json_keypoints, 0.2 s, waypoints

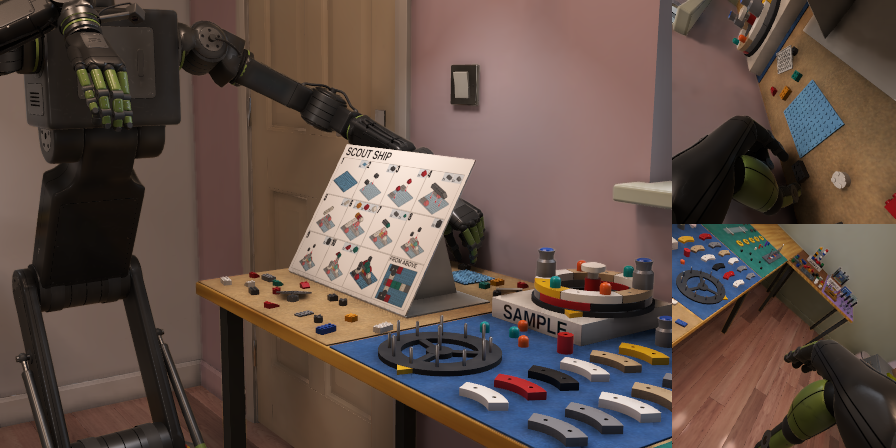R 492 -164 347, 0 0 -100, 100 0 0, 96, tips 15 -12 123, 21 106 124, 4 106 125, -13 107 122, -28 104 102. L 481 609 29, 0 31 -95, -100 1 0, 17, tips 15 -24 125, 15 -69 126, 6 -44 75, -10 -40 66, -22 -39 59. Base. Camera 1793 -647 416, -81 57 -17, 57 82 -1
{"right": {"points": [492.5, -163.9, 467.1, 434.3, -163.9, 347.2, 550.3, -163.9, 346.9], "thumb": [14.9, -12.0, 123.1], "index": [21.1, 105.6, 124.2], "middle": [3.9, 106.3, 125.3], "ring": [-12.5, 106.7, 121.6], "little": [-28.2, 104.3, 102.2]}, "left": {"points": [480.8, 572.1, 143.5, 462.4, 609.3, 29.4, 499.9, 608.8, 29.3], "thumb": [14.8, -24.0, 124.9], "index": [14.9, -69.4, 125.7], "middle": [6.2, -43.5, 74.9], "ring": [-10.3, -40.5, 65.6], "little": [-21.6, -38.8, 59.4]}, "base": [0.0, 0.0, 0.000]}

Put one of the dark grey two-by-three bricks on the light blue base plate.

{"right": {"points": [492.8, -164.0, 467.0, 434.5, -163.9, 347.1, 550.5, -163.9, 346.8]}, "left": {"points": [481.0, 571.6, 130.6, 462.8, 609.4, 16.6, 500.2, 609.2, 16.7], "thumb": [14.9, -23.7, 124.9], "index": [14.7, -69.7, 125.7], "middle": [6.3, -43.9, 74.4], "ring": [-10.4, -40.6, 65.7], "little": [-20.9, -38.8, 60.0]}}
